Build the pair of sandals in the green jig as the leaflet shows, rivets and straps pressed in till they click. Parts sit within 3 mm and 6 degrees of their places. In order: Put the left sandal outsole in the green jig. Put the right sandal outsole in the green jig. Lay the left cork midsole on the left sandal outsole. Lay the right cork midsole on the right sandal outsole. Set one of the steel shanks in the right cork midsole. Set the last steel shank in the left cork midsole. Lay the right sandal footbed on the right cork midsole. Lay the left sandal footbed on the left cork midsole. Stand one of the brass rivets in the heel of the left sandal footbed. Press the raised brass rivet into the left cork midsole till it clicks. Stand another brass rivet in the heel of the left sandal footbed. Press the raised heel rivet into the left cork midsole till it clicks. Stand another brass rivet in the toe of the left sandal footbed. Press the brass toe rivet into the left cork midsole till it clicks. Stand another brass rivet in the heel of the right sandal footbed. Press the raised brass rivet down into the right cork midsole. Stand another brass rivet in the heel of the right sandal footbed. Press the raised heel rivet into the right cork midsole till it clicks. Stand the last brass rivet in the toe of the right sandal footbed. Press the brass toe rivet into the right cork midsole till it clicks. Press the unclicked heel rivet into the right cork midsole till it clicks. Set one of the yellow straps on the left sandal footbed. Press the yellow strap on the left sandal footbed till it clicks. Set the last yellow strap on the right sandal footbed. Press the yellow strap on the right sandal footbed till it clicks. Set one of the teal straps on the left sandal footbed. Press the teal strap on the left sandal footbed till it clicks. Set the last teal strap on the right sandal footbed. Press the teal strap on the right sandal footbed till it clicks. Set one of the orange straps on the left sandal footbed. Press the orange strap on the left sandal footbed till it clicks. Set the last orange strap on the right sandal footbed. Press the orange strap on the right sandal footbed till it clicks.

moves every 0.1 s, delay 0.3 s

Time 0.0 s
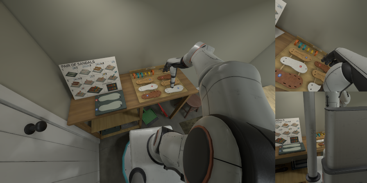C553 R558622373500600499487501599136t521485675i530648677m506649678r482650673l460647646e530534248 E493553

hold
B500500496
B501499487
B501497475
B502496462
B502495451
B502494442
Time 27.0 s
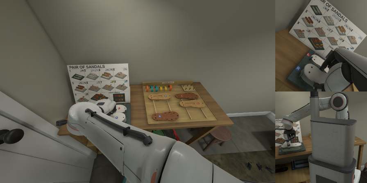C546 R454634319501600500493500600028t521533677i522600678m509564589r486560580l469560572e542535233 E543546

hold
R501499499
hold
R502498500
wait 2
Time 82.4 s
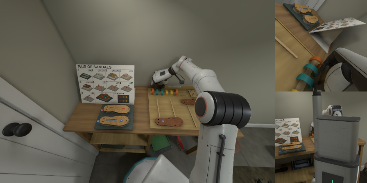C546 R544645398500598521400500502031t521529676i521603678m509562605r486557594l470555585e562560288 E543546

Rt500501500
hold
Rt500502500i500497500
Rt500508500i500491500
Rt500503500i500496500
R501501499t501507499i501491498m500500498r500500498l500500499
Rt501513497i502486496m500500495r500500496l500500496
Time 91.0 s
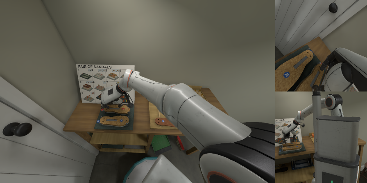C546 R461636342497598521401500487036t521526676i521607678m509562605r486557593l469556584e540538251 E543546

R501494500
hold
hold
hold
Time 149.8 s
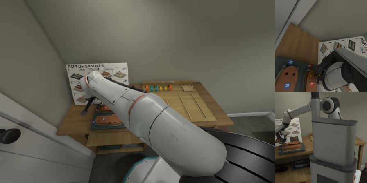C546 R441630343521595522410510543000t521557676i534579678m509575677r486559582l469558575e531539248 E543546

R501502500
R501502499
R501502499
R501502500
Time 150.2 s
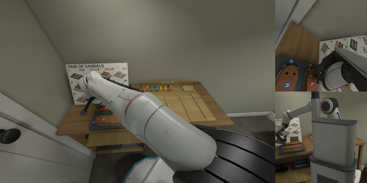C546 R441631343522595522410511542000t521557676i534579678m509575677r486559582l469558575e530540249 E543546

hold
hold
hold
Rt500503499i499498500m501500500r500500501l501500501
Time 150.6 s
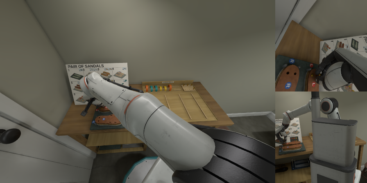C546 R441632343522595522410511542000t521557676i534579678m509575677r486559582l469558575e530540249 E543546

Rt500499500i499501500m500503501r500499503l500500503
Rt500494500i499503500m500507501r500498509l500499505
Rt500492501i500504500m500508501l500499503
Rt500493500i500504500m500508500r500499507l500499502
Rm500505500l500500502
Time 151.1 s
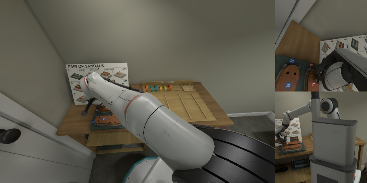C546 R441632343522595522410511542000t521557676i534579678m509576677r486559584l470558576e530540249 E543546

Rt500499500m500501500r500500502
Rl501500502
R501496499l501500502
R501490499
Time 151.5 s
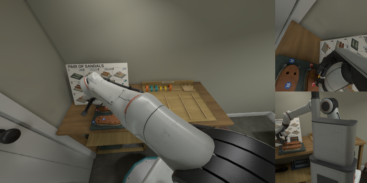C546 R441632343522595522410511542014t521549676i534584678m509585678r486557593l469557580e530540249 E543546

R501485500i500499500l500500502
R501484500l500499502
R501487499
R500493499
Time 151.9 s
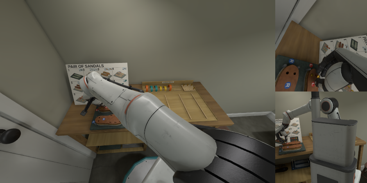C546 R441630343522595522410511542014t521549677i534584678m509584678r486557594l470557582e530540249 E543546

hold
R501500500
hold
hold
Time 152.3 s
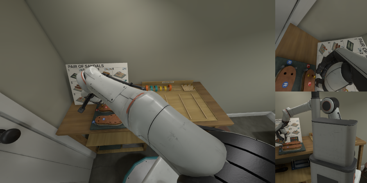C546 R441625343522595522410511542013t521549677i534583678m509584678r486557594l469556584e531539248 E543546

R501499501498500507500
R500498502495499514500
R502498503494499516500
R502499503494499516500
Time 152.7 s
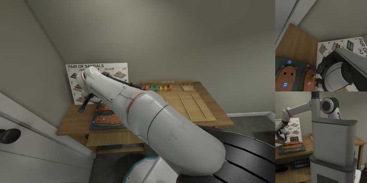C546 R441626343522595522410511542013t521549677i534583678m509584678r486557594l469556584e531539248 E543546

R502499503493500517500
R501500504494500516500
R500503504496500511500
R500506502498500506500
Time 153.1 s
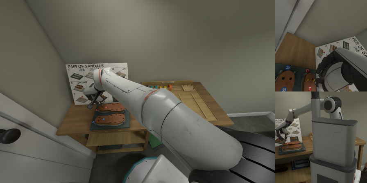C546 R439626343502599514409496541013t521549677i534583678m509584678r486557594l469556584e535538248 E543546

R500506500499500503500
R500504499
R499502500
R498501500
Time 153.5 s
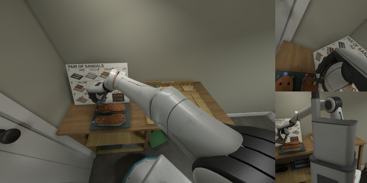C546 R438627345485599508411483541013t521549677i534583678m509584678r486557594l469556584e536538249 E543546

R498501501
R498501501
R499503500
R500505499
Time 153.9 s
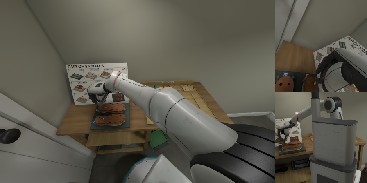C546 R437628345484598507411483542013t522549677i534583678m509584678r486557594l469556584e536539250 E543546

R501507499
R502508499
R502506499t499499500
R502504499t499498500
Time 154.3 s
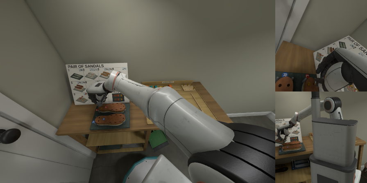C546 R437628345484598507411482542012t522550677i534583678m509584678r486557594l469556584e535539251 E543546

hold
R501504499t499497501
Rt499496501
hold
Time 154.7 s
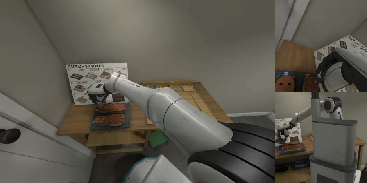C546 R437630345484598507411482542011t522552676i534583678m509584678r486557594l469556584e535539251 E543546

Rt499495501
R501506499
R502508499t498495502
R501511499t499494502
R500514500
R498516500
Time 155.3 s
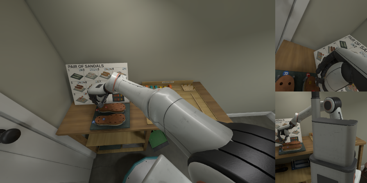C546 R437630345484598507411482542011t522551676i534583678m509584678r486557594l469556584e535539251 E543546

R497518501t498492502
R497519501t498491503
R497514501t498490503
R498514500t498488503
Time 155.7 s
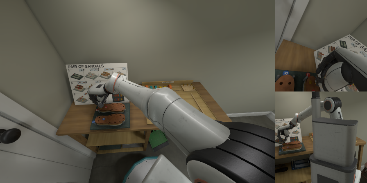C546 R437631345484598507411482542010t522553676i534583678m509584678r486557594l469556584e535539252 E543546

R498516500
R499520500t498488502
R501522499
R501523499
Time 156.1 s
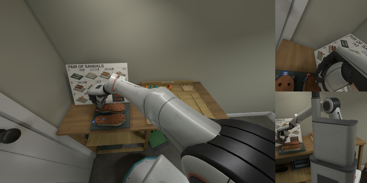C546 R435633346484598507411483542011t522552676i534583678m509584678r486557594l469556584e533540253 E543546

Rt498487503
Rt497486504
Rt497485504
R499519499t497484504
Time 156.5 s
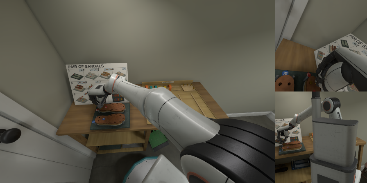C546 R436633346484598507411483542010t522553675i534583678m509584678r486557594l469556584e533540253 E543546

R499508499
R501497499t497483504
R507491500t497483504
R514489502t498490502
R523490504t502508499
R532495507501500499500t502513497
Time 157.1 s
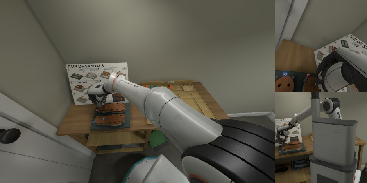C546 R436631346485599507411483542022t520541679i534583678m509584678r486557594l469556584e534540252 E543546

R541499510t502512497
R546500512501500498500
R550500512
R551499512500500497500
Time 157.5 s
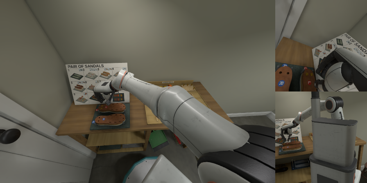C546 R450629349485598508411483541015t521547677i534583678m509584678r486557594l469556584e540538249 E543546

R553500513501500497500
R553500513501500497500
R554500512501500496500
R553501512501500496500
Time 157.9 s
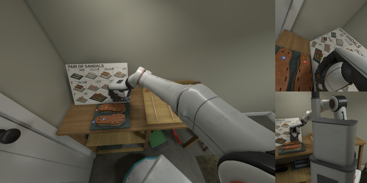C546 R469628354487599510410484541013t521549676i534583678m509584678r486557594l469556584e544537248 E543546

R552501512501501496500
R553500513501501496500
R551499512501500496500
R553500513501500496500
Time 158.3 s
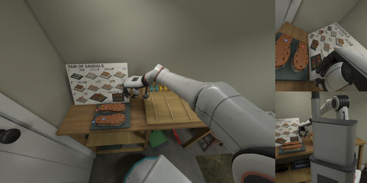C546 R492629360490599512410486541013t521549676i534583678m509584678r486557594l469556584e548536247 E543546

R553500513501500496500
R552501512501501496500
R553500512501501496500
R553500512501500496500
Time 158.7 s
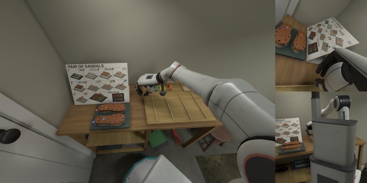C546 R518629367494599515409489541013t521549676i534583678m509584678r486557594l469556584e553537250 E543546

R553499513501500496500
R552500512501501496500
R552500512502501496500
R552500512502500496500
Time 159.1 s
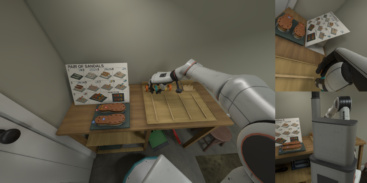C546 R538629372498599517409491541013t521549676i534583678m509584678r486557594l469556584e556538253 E543546

R553500512501500496500
R552500512501501496500
R551499512502501496500
R551499512
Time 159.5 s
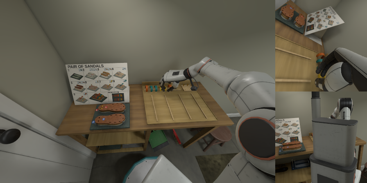C546 R560629378502598519409494541013t521549676i534583678m509584678r486557594l469556584e562541260 E543546

R552500512501500497500
R553500512502500496500
R551499511
R551499511501501497500
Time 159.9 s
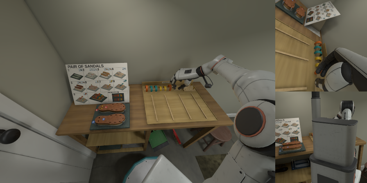C546 R583629384506598521409497542013t521549676i534583678m509584678r486557594l469556584e570546267 E543546

R549500511501501497500
R547500511
R540502509
R532505507501500498500
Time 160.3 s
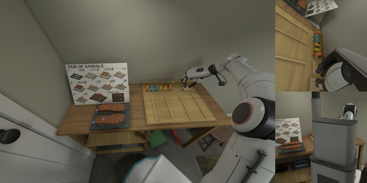C546 R606629390510597522409499542013t521549676i534583678m509584678r486557594l469556584e580554276 E543546

R521509505
R511511502
R504507500
hold
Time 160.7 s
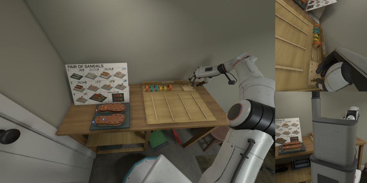C546 R623632394511597523409500542013t521549676i534583678m509584678r486557594l469556584e591568284 E543546

hold
hold
hold
R499499499
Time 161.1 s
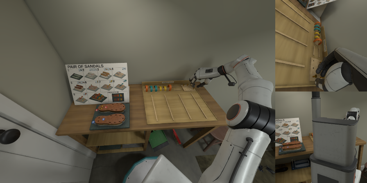C546 R624634395512597523409501542013t521549676i534583678m509584678r486557594l469556584e592569285 E543546

hold
hold
hold
R500503498501501500500
R500507497
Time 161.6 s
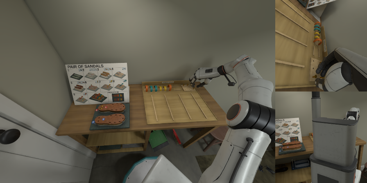C546 R624634395512597523409501542013t521549676i534583678m509584678r486557594l469556584e591569284 E543546

R500509497
R500509499
R500508499
R500506499
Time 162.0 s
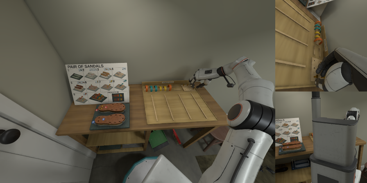C546 R624637394512596524410501543013t521549676i534583678m509584678r486557594l469556584e591568284 E543546

hold
hold
hold
Rt500504500i500495500m500495500
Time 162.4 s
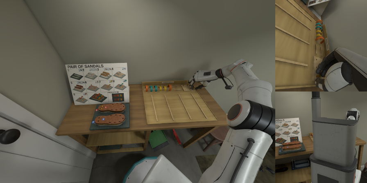C546 R624639394512596524410500543013t521549676i534583678m509584678r486557594l469556584e591568284 E543546

hold
Ri500495500m500495500
Rt500504500i500494500m500495500
Rt500504500m500495500
Rt500501499i500499499m500499499
Rt501504498i499499499m500498498r500500499l501500499
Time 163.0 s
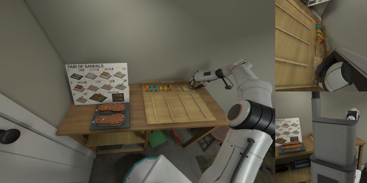C546 R624639394512596524410500543005t521553676i534579678m509579678r486557594l469556584e591568284 E543546

Rt501508497i499498498m500497497r500500496l501501496
Rt501507498m500497499
Rr500500496l501501496
R500498499t500503500i499499500m500499500r500500496l501501497
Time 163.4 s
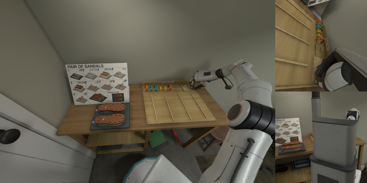C546 R624639394512596524410500543003t521553676i534576678m509578678r486557593l470556584e591568284 E543546

R500495499t500503499m500498499r500500496l500501497
R500492499r500501496l500500497
R499490498t500505499i500497499m500497499r499501497l500501497
R499487498
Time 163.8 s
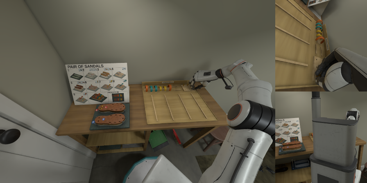C546 R624639394512596524410501543001t522554676i534577678m509577678r486557588l470557579e591568284 E543546

R500482499r499502498
R496476498
R490473495
R477477491
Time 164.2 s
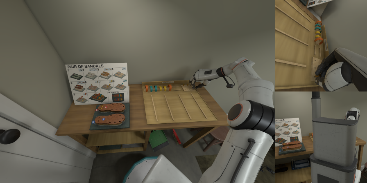C546 R624636394512596524410501543001t522554677i534576678m509577678r486558584l470558576e591567283 E543546

R463488487
R452496483
R449498481t500506498r500501499
R450498481i499497499m499496498r500501498l500500499
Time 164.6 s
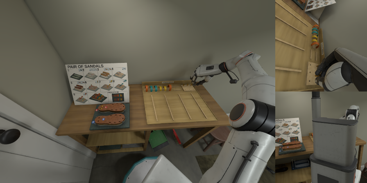C546 R619626393512596524410500543001t522554677i534576678m509577678r486559583l469559575e587562281 E543546

R450499482t500507498r500501497l500500498
R450499482r500501497
R449498482l500501498
R449498481
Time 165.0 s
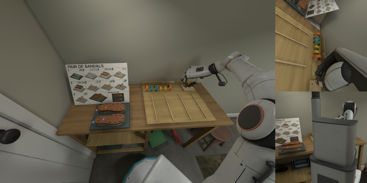C546 R598625385513596524410501543001t522555676i534576678m509577678r486560583l469559575e575548269 E543546

R450499482
R450499482
R448498481
R450498481
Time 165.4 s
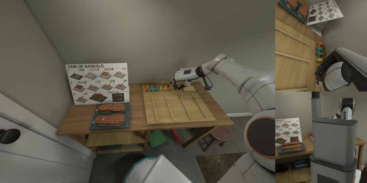C546 R576625377513596524410501543000t522555676i534576678m509577678r486561580l469559573e564540257 E543546

R451498482
R449499482
R449499482
R450499482
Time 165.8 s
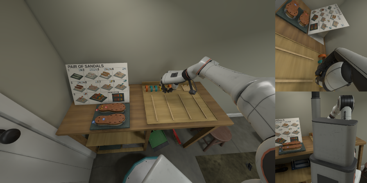C546 R554625370513596524410502543000t522555676i534576678m509577678r486561580l469560572e557536246 E543546

R449498482
R449498482
R450499482t499506498r499501499
R450499481
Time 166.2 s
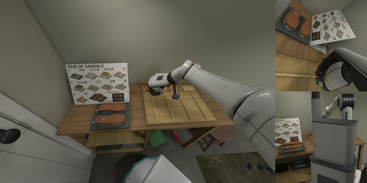C546 R529625361513596524410502543000t522555676i534576678m509577678r486561580l469560572e552534235 E543546

R450499482
R451499482
R452499483
R457499485
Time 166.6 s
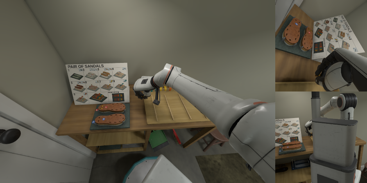C546 R509625354514596524410502543000t521555676i534576678m509577678r485561579l468560572e551534231 E543546

R464500487
R472503490
R482507493500500502500
R490507496t499505499i500498500m500497499
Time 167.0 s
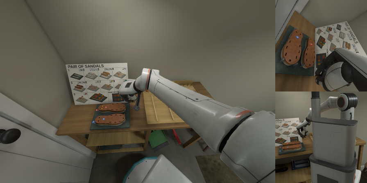C546 R489625347514596524410502543000t521555676i534576678m509577678r485561579l468560572e551534230 E543546

Rt499505498
Rt499504499i500499500r500500501l501499501
Rr500499502l501499502
Rr500499503
